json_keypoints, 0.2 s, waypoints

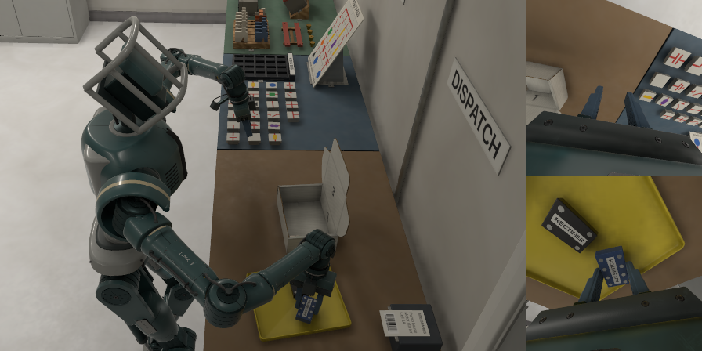R 480 -319 941, -10 -19 -98, 90 -43 -1, 41. L 366 309 1076, 25 -1 -97, 0 100 0, 40. Base. Camera 241 -1133 2125, 10 75 -66, 99 -10 3
{"right": {"points": [491.4, -296.7, 1058.2, 452.4, -305.7, 941.0, 507.5, -332.2, 940.6]}, "left": {"points": [336.1, 309.9, 1192.6, 366.4, 339.0, 1076.3, 366.2, 279.4, 1076.6]}, "base": [0.0, 0.0, 0.000]}

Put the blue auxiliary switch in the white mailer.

{"right": {"points": [489.6, -293.5, 1109.2, 454.9, -307.9, 992.0, 506.5, -325.8, 991.7]}, "left": {"points": [335.7, 310.1, 1192.8, 366.0, 339.3, 1076.5, 365.8, 279.6, 1076.8]}}
